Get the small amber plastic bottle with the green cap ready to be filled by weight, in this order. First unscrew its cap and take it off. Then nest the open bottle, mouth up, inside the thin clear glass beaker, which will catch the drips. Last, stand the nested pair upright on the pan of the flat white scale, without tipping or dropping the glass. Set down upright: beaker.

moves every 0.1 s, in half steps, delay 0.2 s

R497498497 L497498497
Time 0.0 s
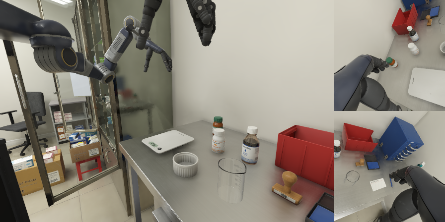C514 R504486324500600500598500479096t515488623i521606624m504606625r487607622l472604602e444460263 L489497442500600500402500521096t515512623i521394624m504394625r487393622l472396602e413499469

hold
Li501500500r500511501l500502501
R496500499 Li502500500m501500500r500542494l502524507
Lm502500500r502564467l506554496
Li502500500r503552448l507562468
Lr502525453l504539454
Lr501504475l501512464
Ll500500483
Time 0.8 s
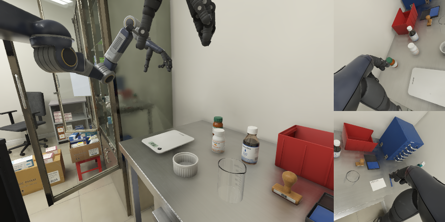C514 R504486324500600500598500479096t515488623i521606624m504606625r487607622l472604602e444460263 L489497442500600500402500521096t515512623i523394624m506394625r489456592l477449599e413499469

Rt500501500i500499500m500499500r500499500 Lt500499500i500501500m500501500r500500497l501500495
R497506500506498500500t500509501i500491501m500491500r500491500l500493504 L507506498t500491501i500512501m500509500l501500497
R497520503516496501500t500511501i500487501m500488500r500488500l500491505 L525518500500498500500t500489501i500515501m500512500
R500542506528492502500t500515501i500486501m500488500r500488500l501491504 L550532501500494500500t500485501i500513500m500512500
R502560510541488504500t500512500i500489500m500488500r500488500l501490504 L571546502501494499500t500488500i500505500m500512500
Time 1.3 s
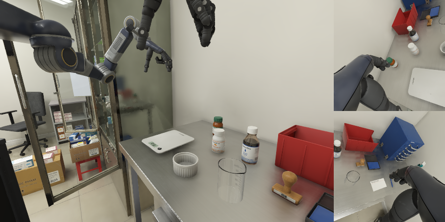C514 R504487325500600501598501480096t515490624i521603625m504604625r487604622l472603603e444461262 L490497442500600500402500521096t515510623i524398625m506396625r490460567l479461561e413500468

R500572511550486503500t500507501i500497500m500498500r500494500l500495502e484600445 L583556500501492499500t500494500i500505500m500505500e542516485
R500576514554484505500t501521499i500489500m500494500r500495500l500495502e477614449 L588560501501492499500t500496500m500505500e544514484
R499576516555484503500t500504500i500499500m500499500e470626462 L586558503501492499500t500495500m500501500l500500499e546514481
R497576517555486503500t501517498i500491500m500494500e463632475 L585560504501492499500t500487500i500504500m500504500r500499498l500500498e549512478
R499578518554486505500t499491500i500503500m500498500e456632491 L588560504500492497500t500496500i500502500m500502500r500499500l500500499e552510475
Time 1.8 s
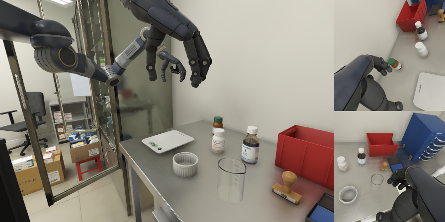C514 R505502329495594534599509491068t515506625i521588626m504590625r488589622l472591609e441484249 L508509443499600500401499515068t515494624i524412625m506411625r490460566l479461560e424504465

R500580517554484505500i500503500e453628508 L588558504500492497500t500503500i500499500
R503582517555484503500e451624525 L589558503501492499500i500498500r500500501l500500501
R502582518555486503500t500495500 L589560503501490499500
R502582518552486503500 L589560503501490496500
R500584520552484503500 L586560503501492496500
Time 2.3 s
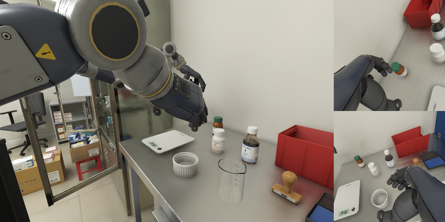C514 R505525337481559578598512515062t515509625i521586626m504586625r488587622l473589609e429520249 L535528444499600499400499507062t515491624i524414625m506414625r490459566l478461559e439506458

R499580521550484503500 L583556503501492499500
R499574521547486503500 L581550503501492499500
R500562517540490502500 L569542503501494496500
R497544511530492501500 L551530502501496496500
R496526507518496501500 L530518501501496499500
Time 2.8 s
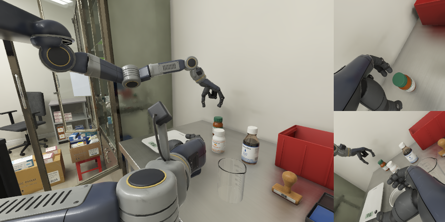C514 R506546343466515593594504533063t515508625i521586626m504586625r488587622l473589609e422541267 L560545445499600499400499500063t515492624i524414625m506414625r490460566l478461560e457504443

L510504498
hold
hold
L496498499
hold
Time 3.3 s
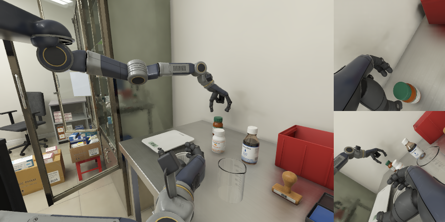C514 R506552345463500593593500537063t515508625i521586626m504586625r488587622l473589609e424542274 L568550446499600500400499497063t515492624i524414625m506414625r490460566l478461560e465500433

hold
hold
R496498499
R494498497
R494498497
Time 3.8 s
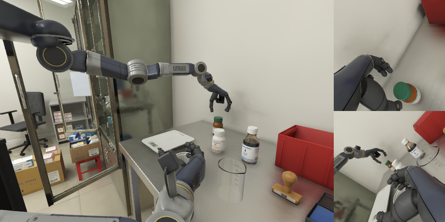C514 R506552345463500593593500537063t515508625i521586626m504586625r488587622l473589609e424542274 L568550446500600500400500497063t515492624i524414625m506414625r490460566l478461560e465500433

R494498497500498500500
hold
hold
L493512496t500498500i500502500m500502500
L490526496t500495500
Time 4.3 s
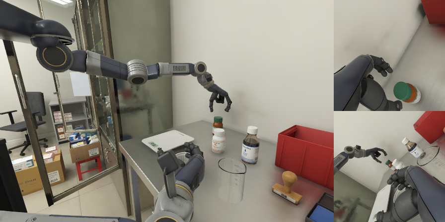C514 R505552345463500593593500537063t515508625i521586626m504586625r488587622l473589609e424542274 L568550446500600500400500497063t515492624i524414625m506414625r490460566l478461560e465500433

L489536497t501484499i499508500m500507499r500500498l501500498
L491540497t500494500i500503500m500503500r500500499l501500500
L494536497t500503500i501500500m501500500r500500501
L496528496i500497500r500500501l500500501
L494514497i500498500
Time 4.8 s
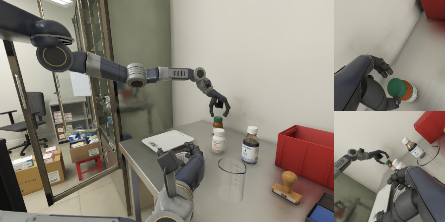C514 R505552345462500593593500538063t515508625i521586626m504586625r488587622l473589609e424542274 L567558446500600500400500497047t516482624i523420625m506419625r490460565l479461559e464504433

Lm500499500
L496496499
Lt500495500i500504500m500504500
Li500505500m500505500
R499498499 Lt500495500i500505500m500505500
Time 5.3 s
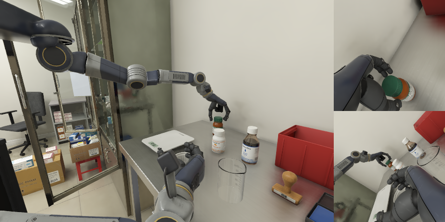C514 R505552345462500593593500538063t515508625i521586626m504586625r488587622l473589609e424542274 L567562446500600500400500497058t515490624i524417625m507417625r490460566l479461560e465505431

Lt500496500i500505500m500505500
Lt500496500i500505500m500505500
Lt500496500i500505500m500505500
Lt500496500i500505500m500505500
Lt500496500i500505500m500505500
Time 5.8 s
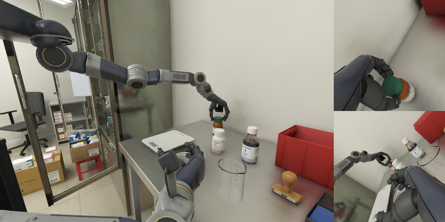C514 R505552345462500593593500538063t515508625i521586626m504586625r488587622l473589609e425542274 L567562446500600500400500497044t515483624i524424625m507424625r490460566l479461560e465505431

Lt500501500i500502500m499500500
Lt501484497i499507499m500506498r500500499l500500499
Lt503468490i498514496m499514495r500500497l501500497
Lt504456483i498521493m499520492
Lt504459484r500500497
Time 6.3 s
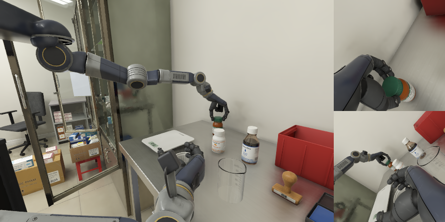C514 R505552345462500593593500538063t515508625i521586626m504586625r488587622l473589609e425542274 L567562446500600500400500497038t515481624i524428626m506428625r490460566l479461559e465505431

Lt504459483i497523492m500522491r500500497l501500498
Li497523493l501500498
Lr500500497l500500498
Lm500521492r500500497l500500498
hold
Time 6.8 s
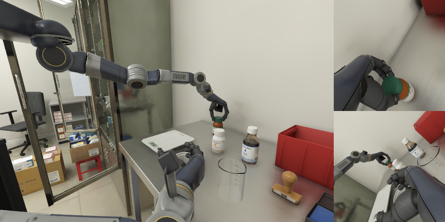C514 R505552345462500593593500538063t515508625i521586626m504586625r488587622l473589609e425542274 L567562446500600500400500497034t515478624i524429625m506429625r490460561l479461555e465505431

Lr500499497l500499498
L494486497
L494466497
L493438496500502500500r499499499l500499499
L488414489500508500500e493470524
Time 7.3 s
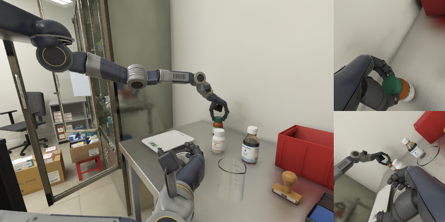C514 R505552345462500593593500538063t515508625i521586626m504586625r488587622l473589609e425542274 L567561446500600500400500497034t515478624i525429625m506428625r490459558l479460553e465505431

L478406476500520500500e488472530
L465408461500536500500r500499499l500499499e485480530
L454426441500554500500
L444448426500570500500
L436470416499578501500
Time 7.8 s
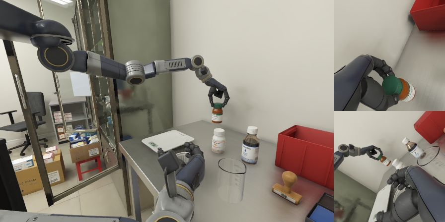C514 R505552345462500593593500538063t515508625i521586626m504586625r488587622l473589609e425542274 L564540441500600500401500513034t515478624i525429625m506428625r490458557l478459551e461500440

L433486411499584501500
L432496409499586501500e508506489
L432496409499586501500e515500481
L432496409499586501500e521498473
L432496409499586501500
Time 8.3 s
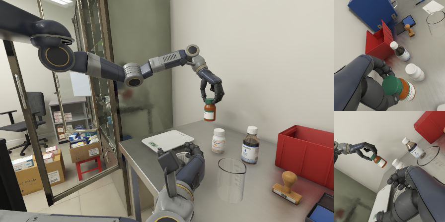C514 R505552345462500593593500538063t515508625i521586626m504586625r488587622l473589609e425542274 L547532419501600501435500576034t515478624i525429625m506428625r490458556l478458551e458502442

L432496409499586501500
L433496408499586501500
L432496406499586501500
L431496408499586501500e532488447
R496498499 L432496409500586503500e530468451
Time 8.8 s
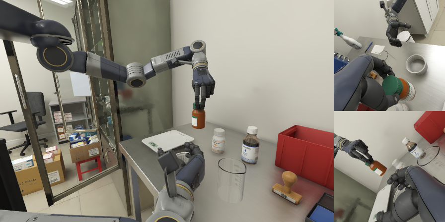C514 R505552345462500593593500538063t515508625i521586626m504586625r488587622l473589609e425542274 L529531395501600500511499599034t515478624i525429625m506428625r490458556l478458551e464503433

L432496409501586501500e530456451
L432496409499586501500e529450447
L432496409499586501500e527440440
L439508419499576501500e523444439
L449528434499560501500e516476443
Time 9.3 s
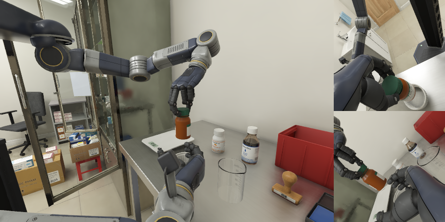C514 R505552345462500593593500538063t515508625i521586626m504586625r488587622l473589609e425542274 L513531373501600501576499565034t515478624i525429625m506428625r490458556l478458551e472494421

Re506494497 L467540457499540501500e511500455
L484542482500518500500e507502473
L494532497500504500500e503500489
L496514501t506459483r500499500e500500497
hold
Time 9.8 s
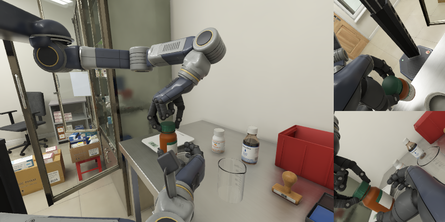C514 R505552345462500593593500538063t515508625i521586626m504586625r488587622l473589609e425541273 L501538355500600500599500514034t515478624i525429625m506428625r490458556l478458551e476488410

hold
Li496524492
hold
hold
L496498499
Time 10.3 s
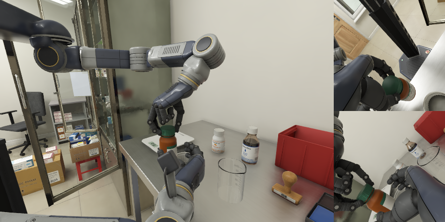C514 R505552345462500593593500538063t515508625i521586626m504586625r488587622l473589609e425542273 L500540355500600500599500514034t517478624i525429625m506429625r490457556l478458551e476487410

hold
Lt502458482
hold
hold
R489498517
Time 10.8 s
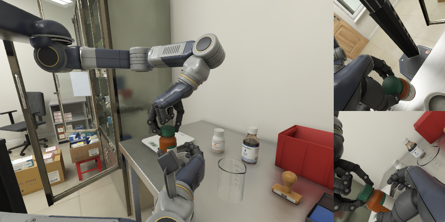C514 R505552345462500593593500538063t515508625i521586626m504586625r488587622l473589609e425542273 L500540355500600500599500514034t517478624i524429625m506429625r490457556l478458551e476487410

R481498537t500503500i500497500m500496500r500496500l500498500
R474498553t500504500i500496500m500495500r500495500l500497500
R471498561t500504500m500495500r500495500l500497500
R473498557t500504500i500496500m500495500r500495500l500496500
R478498548t500504500i500495500m500495500r500495500l500496500
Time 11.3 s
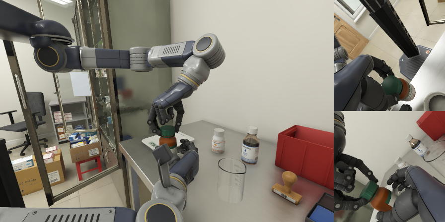C514 R502552352462500593593500538059t515509625i521584626m504583625r488584622l473586610e422544275 L500540355500600500599500514034t516478624i524429625m506429625r490457556l478458551e476487410

R482498538501502499500t500504500m500495500r500495500
R488498530t500504500i500495500m500495500r500495500l500497500
R495498517t500504500i500494500m500495500r500495500l500497500
R502498507500500500500t500504500i500494500m500495500r500495500l500497500
Rt500504500i500494500m500495500r500495500l500497500
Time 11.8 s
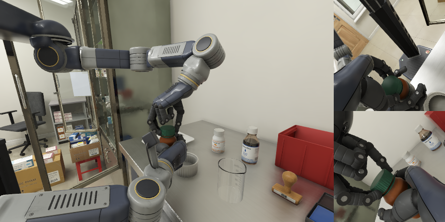C514 R497552365463500593593500537047t515515625i521578626m504576625r488577622l473581610e419547279 L500540355500600500599500514034t516478624i524429625m506429625r490457556l478458551e476487410

Rt500499500i500494500m500495500r500495500l500497500
Ri500494500m500495500r500495500l500497500
Ri500494500m500495500r500495500l500497500
Ri500494500m500495500r500495500l500497500
Ri500494500m500495500r500495500l500496500
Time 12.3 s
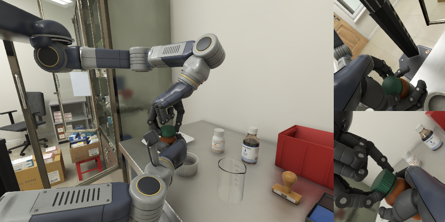C514 R498552366463500593593500537036t515517625i521568626m504568625r488569622l473576610e420547280 L500540355500600500599500514034t516478624i524429625m506429625r490457556l478458551e476487410

Ri500493500m500495500r500495500l500496500
Ri500493500m500495500r500495500l500496500
Ri500493500m500495500r500495500l500495500
Ri500498500m500494500r500495500l500495500
Ri500499499m500494500r500494500l500495500 Lt502458483
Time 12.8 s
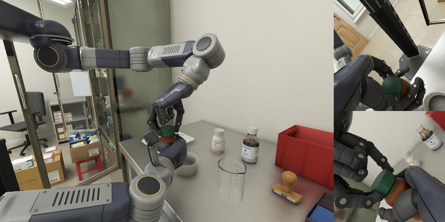C514 R498552366463500593593500537029t515516625i521560626m504561626r488562622l472571610e420547280 L500540355500600500599500514034t516478624i524429625m506429625r490457556l478458551e476487410

Rm500494500r500494500l500494500
Rt501511499i500493498m500498499r500493500l500491500
Rt502528494i499485495m500496497l500487500
Rt504541486i498478491m500493495l501497499
Rt503541484i498477489m501492495l503495498
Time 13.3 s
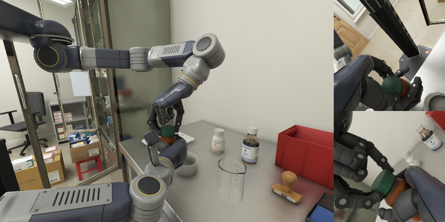C514 R498552366463500593593500537023t515517624i521557625m504552626r488553622l472562610e420547280 L500540355500600500599500514034t515478624i524429625m506429625r490457556l478458551e476487410

R497498500t502533487l505494498
R499498499500502500500t502528490i497482491r501494497l504495499 L496498501500490500500
R499498499500506500500t502526491i498483492r501493496 L496498501500476500500
R500498500500510500500r501494497l505496499e494502494 L496500501500466500500
R500498500500510500500r500498499 L496500499500458500500
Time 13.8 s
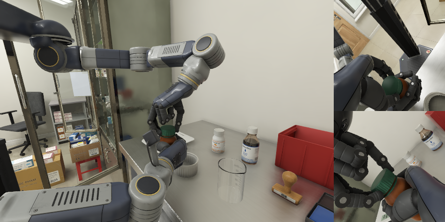C514 R497552366463500593593500537000t516532620i521551623m505544620r488550622l471557609e419547280 L500540355500600500599500516034t516478624i524429625m506429625r490457556l478458551e475488411

R503498500500514500500r500500501l505496498 L497500497500448500500t509458483i497522493
R501500501500518500500 L497500497499438499500e480506558
R500500503499522501500 L497498500499424499500t519458483i496519493
R501498504497524500500t501525492i498485494r500498499l505499499 L500496500499410499500t524458483m498523491
R501500504497528500500 L501496499500402497500t531459484m497524491e455504581
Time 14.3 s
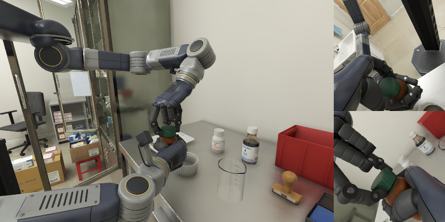C514 R499552366475499597597499525000t516533620i521549622m505544620r488547620l472555608e415550279 L500540355500600500582500558031t500477622i525434625m508428625r490457556l478458551e472490423

R500500503499530501500 L503498500500400497500t534458483
R501500499500532500500t501525491l504501500 L501498501500402497500e452478570
R504498493500530500500 L496500501499406499500t512457481i496524492m498521491
R507498490501526501500 L494500500500418500500t502458482m499519492e470442537
R508498491501522501500 L493500499500428500500t497459483e482418516
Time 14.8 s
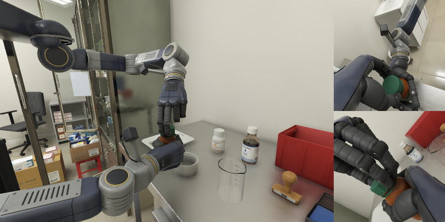C514 R501552367498500600600499502000t515532620i522551624m505544620r488546620l472556608e406554281 L501540355500600500507500600034t523478624i523428625m507430625r490457556l478458551e460489443

R507500493501520501500 L494500500501430499500
R507500493500520500500 L494500500500434500500t496459483i499525492m500517493e497440492
R506498494500518500500t502524492r501498499l505499499 L493500499501436501500e508488489
R504498496501518501500 L494500500503434500500t496459483e518518484
R506498497501520501500 L496500501501428499500
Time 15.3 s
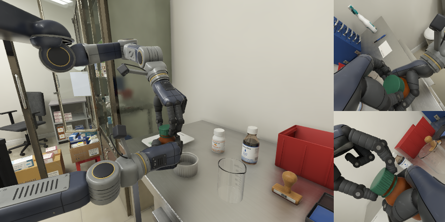C514 R503552366520500598598499480000t515533620i522551624m505544620r488547620l472558608e399557285 L500540355500600499440501580033t525478624i522428625m506431625r490457556l478458551e455471447

R506498497500520500500r501497498l504500500 L497500500501424499500t497459483
R504498496500516500500 L497500500503434500500
R501498496500514500500 L497500500503448500500e532494453
R501496496500512500500r500499500 L499500501503454500500
R500498497500512500500 L497500503503456500500
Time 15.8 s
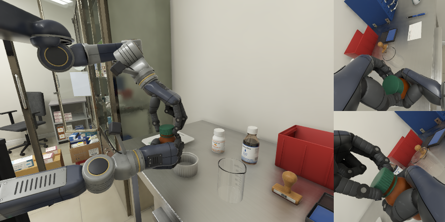C514 R506552365537499593593500463000t515533620i522551624m505544620r489546619l473559608e393558292 L500539355500600499404500527034t518478624i523428625m506429625r490457556l478458551e462474440

R501496496500512500500 L499502501503458500500
R500498497500512500500 L499502501503458500500e523500456
R501498496500512500500 L499502501503458500500t500459483m500520492
R501498496500512500500 L497502503503458500500
R501498493500512500500t502523493r500498499 L497502503501456501500
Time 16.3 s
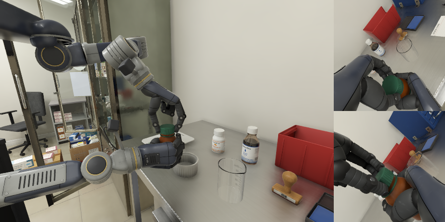C514 R507551364548500588588499452000t515533620i522551624m505544620r488546620l473559608e388558303 L500539355500600499401500486034t517478624i523428625m506429625r490457556l478458551e468473429

R500500494501514501500 L497504503501446501500e520510447
R501498493501518501500e477474575 L496502501503436500500e519496437
R500498492500520500500 L496502501504428501500e514470428
R501500490500524500500 L496502501501418501500t504458483i498523493e506444419
R503498489501526501500 L497500503501410501500e500446419
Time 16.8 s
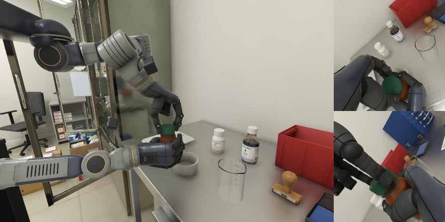C514 R508551364559499581581499441000t515532620i522551624m505544620r488546619l473559608e381554321 L500539355501600499419500441035t514479624i523429625m507429625r490457556l478458551e474474416

R501498490500526503500 L497498503501406501500e497464425
R501498490499524501500 L499498501503416500500e496480441
R501498493500518500500 L499496501503436500500e496488458
R500498494501510501500 L499494501500458500500t507457483
R499498496501504501500 L500490500500480500500
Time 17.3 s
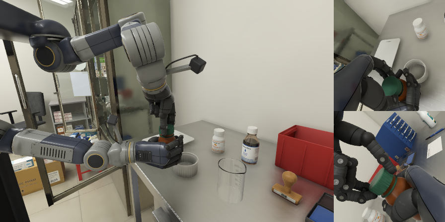C514 R509552361576500565565500424000t515532620i522551624m505544620r488546619l473559608e378536348 L500539355500600500488500401034t512479624i525431625m508429625r490457556l478458551e474463396

L499488501
L497492500t509457483
hold
hold
L499480499500512500500e494482500
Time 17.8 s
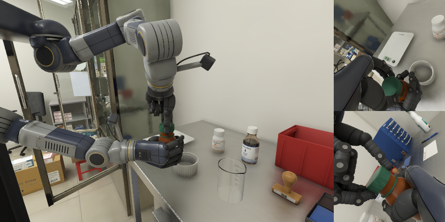C514 R510552361579500561561500421000t515532620i522551624m505544620r488546619l473559608e379532352 L500538355500600500507500400034t513479624i525431625m508429625r490457556l478458551e474462394

L500462500500526500500e489466506
Rt503523493l504498499 L511460503500544500500e488464516
L524472504500560500500e489472523
L548506508501566499500e495490528
L567540512501568499500e503512528
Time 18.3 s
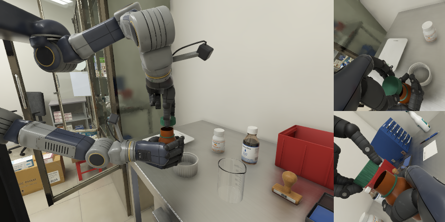C514 R510552361579500561561500421000t515532620i522551624m505544620r488546619l473559608e379532351 L502532356500600500487500401034t515479624i525430625m508429625r490457556l478458551e472456396

L574558513500568500500t507457482m498520492e506522534
L574562513500568500500e508528538
L574562513499566499500e506532539
L574562513499566499500e505536541
L574562513499566499500e505542541
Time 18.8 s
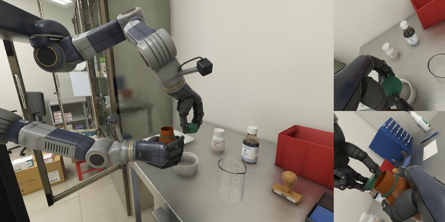C514 R510552361579500562562500421000t516532620i522551624m505544620r488546619l473558608e379532351 L519542359499600501430500429034t516479624i525430625m507430625r490457556l478458551e472459405

L574562513499568499500e505548538
L574562513499568499500e505558535
L572562511499564499500e503570531
L564568512497556497500e506574514
L552574509497546497500
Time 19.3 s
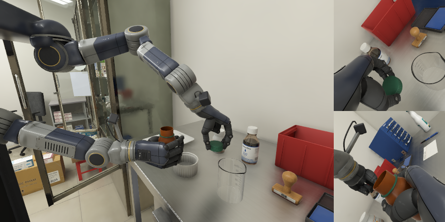C514 R510552361579500562562500421000t516532620i522551624m505544620r488546619l473558608e379532351 L541559363499600501401499486034t517479624i524430625m506430625r490457556l478458551e473471415

R497498497 L530570504500526497500
L507562501500508497500
Rr501497499l504498499 L499546499
L496530499t502467489i497517495m500515495
L496514499t500488498i499506499m500505499
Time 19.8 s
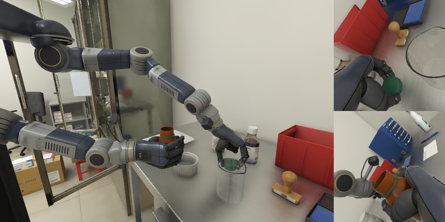C514 R510552361579500562562500421000t516532620i522551624m505544620r488546619l473558608e379532351 L552578365500600501402500520034t517479624i524430625m506430625r490457556l478458551e474489416

Lt500501500i500499500m500499500
Lt500502500i500498500m500498500
Lt500503500i500497500m500497500
Lt500504500i500496500m500496500
Lt499511500i500488500m500488500r500502503l500502504
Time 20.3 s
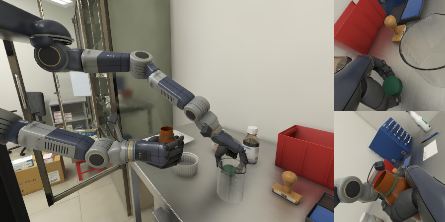C514 R510552361579500562562500421000t516532620i522551624m505544620r489545619l474558607e379532351 L552582365500600500402500520038t517481625i525428626m506428625r490457556l478458551e474492415

Lt498512499i499485499m500486499r500503504l500501503
Lt498511499i499486499r500502507l501502506
Lt498506499i499491499m500493500l501500503
Lt499500500i500502500m500500501r500500506l501501505
Lt500486500i500509500m500505500r500500502l500501502
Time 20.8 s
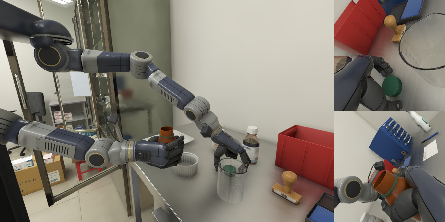C514 R510552361579500562562500421000t516532620i522551624m505544620r489545619l474558607e379532351 L552582365500600500402500520064t516493624i524413625m507414625r490460560l478460554e474492415

Lt502470497i499517500m500513498r500500499l501500500
Lt503458490i499521498m499521495r500500497l501500497
Lt500507501i500498501m500498501r500500502l500500501
Lt499518502i501493501r500500502
Lt499521501i500492500m500492502l500500502
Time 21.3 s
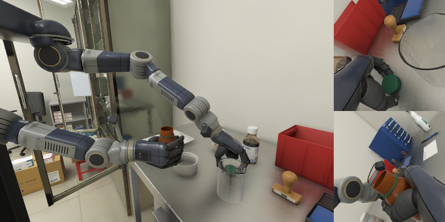C514 R510552361579500561561500421000t516532620i522551624m505544620r489545619l474558607e379532351 L552582365500600500402500520040t516477623i523422625m506421624r490460564l479461558e474492415

Lt500516500i500494500m500496501r500500501l500500501
Li500499500m500499500
Lt500499500i500501500e496520507
Lt500494500i500502500e492538514
Lt500493500e488544516
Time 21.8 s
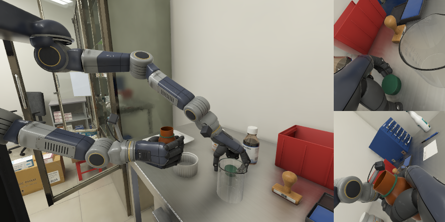C514 R510552361579500561561500421000t516532620i522551624m505544620r489545619l474558607e379532351 L552582365500600500402500520066t515497624i524414625m506417625r490460566l478461559e474492415

Li500501500e487546513
Le486546509
L497500497e485548505
Le483550500
Le483550497
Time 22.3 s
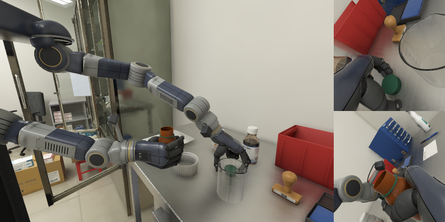C514 R510552361579500562562500421000t516532620i522551624m505544620r489545619l474558607e379532351 L552582365500600500402500520059t515491624i524416625m506416625r490460566l478461559e471503419

Le483546495
Lm500500501e483544492
L497494500e484538490
L497476500
L497452497m500501500
